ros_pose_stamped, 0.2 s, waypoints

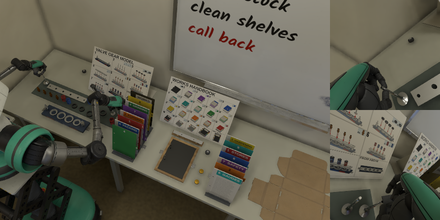R 591 -223 114, 7 -5 -100, 80 -59 9, 16, tips 17 25 106, 17 69 107, 6 43 74, -10 40 66, -21 39 59. L 607 373 95, 8 1 -100, -100 -3 -8, 0, tips 18 -35 106, 19 -53 108, 6 -43 69, -10 -40 61, -21 -40 55. Base. Camera -273 -937 1576, 54 25 -80, 46 -89 3
right_pose: {position: {x: 0.5905, y: -0.2229, z: 0.1139}, orientation: {x: 0.891, y: 0.452, z: 0.022, w: 0.037}}
right_gripper: {position: 0.0156}
right_thumb: {thumb_x: 0.0170, thumb_y: 0.0253, thumb_z: 0.1061}
right_index: {index_x: 0.0171, index_y: 0.0686, index_z: 0.1073}
right_middle: {middle_x: 0.0062, middle_y: 0.0433, middle_z: 0.0740}
right_ring: {ring_x: -0.0096, ring_y: 0.0403, ring_z: 0.0660}
right_little: {little_x: -0.0209, little_y: 0.0394, little_z: 0.0593}
left_pose: {position: {x: 0.6070, y: 0.3727, z: 0.0953}, orientation: {x: -0.719, y: 0.694, z: -0.027, w: 0.029}}
left_gripper: {position: 0.0000}
left_thumb: {thumb_x: 0.0177, thumb_y: -0.0352, thumb_z: 0.1060}
left_index: {index_x: 0.0194, index_y: -0.0526, index_z: 0.1081}
left_middle: {middle_x: 0.0064, middle_y: -0.0434, middle_z: 0.0688}
left_ring: {ring_x: -0.0097, ring_y: -0.0398, ring_z: 0.0608}
left_little: {little_x: -0.0207, little_y: -0.0397, little_z: 0.0547}
base: {forward: 0.0000, left: 0.0000, turn_left: 0.000}

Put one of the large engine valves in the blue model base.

right_pose: {position: {x: 0.5904, y: -0.2230, z: 0.1140}, orientation: {x: 0.891, y: 0.452, z: 0.022, w: 0.037}}
right_gripper: {position: 0.0157}
right_thumb: {thumb_x: 0.0170, thumb_y: 0.0251, thumb_z: 0.1062}
right_index: {index_x: 0.0170, index_y: 0.0679, index_z: 0.1073}
right_middle: {middle_x: 0.0062, middle_y: 0.0433, middle_z: 0.0744}
right_ring: {ring_x: -0.0097, ring_y: 0.0403, ring_z: 0.0657}
right_little: {little_x: -0.0207, little_y: 0.0395, little_z: 0.0594}
left_pose: {position: {x: 0.5976, y: 0.3559, z: 0.1139}, orientation: {x: -0.713, y: 0.701, z: -0.021, w: 0.023}}
left_gripper: {position: 0.0002}
left_thumb: {thumb_x: 0.0182, thumb_y: -0.0394, thumb_z: 0.1043}
left_index: {index_x: 0.0200, index_y: -0.0485, index_z: 0.1059}
left_middle: {middle_x: 0.0064, middle_y: -0.0434, middle_z: 0.0666}
left_ring: {ring_x: -0.0098, ring_y: -0.0400, ring_z: 0.0595}
left_little: {little_x: -0.0208, little_y: -0.0398, little_z: 0.0539}
base: {forward: 0.0001, left: 0.0002, turn_left: 0.000}
